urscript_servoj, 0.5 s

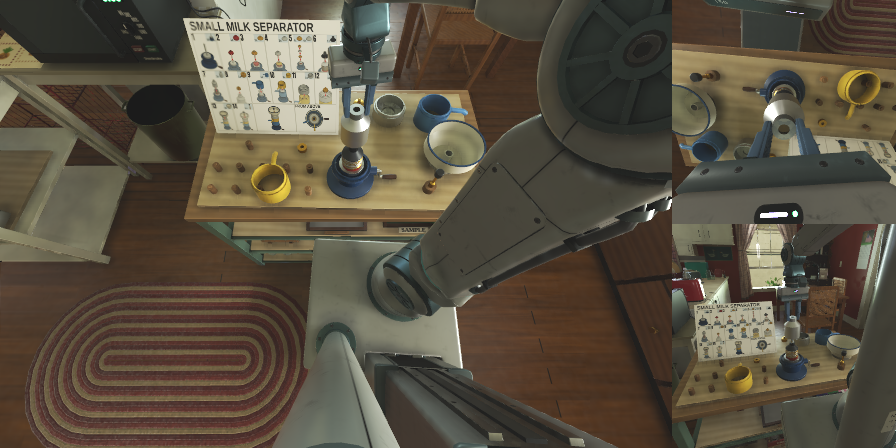R joints -41 -2 -19 116 -1 66 10, 396 131 289, 0 -1 -100, -20 98 -1, 32. Torso joints 453. Base. Head 3 69. Camera -21 153 678, 36 2 -93, 5 -100 0
servoj([-0.7178, -0.0277, -0.3364, 2.0283, -0.0159, 1.1469, 0.1832])
rq_move(180)
set_torso([0.453])
set_base([0.000, 0.000, 0.0000])
set_head([0.0529, 1.2012])

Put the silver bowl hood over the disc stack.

servoj([-0.7075, 0.0090, -0.3371, 2.1004, -0.0029, 1.0390, 0.1666])
rq_move(203)
set_base([0.000, 0.000, -0.0001])
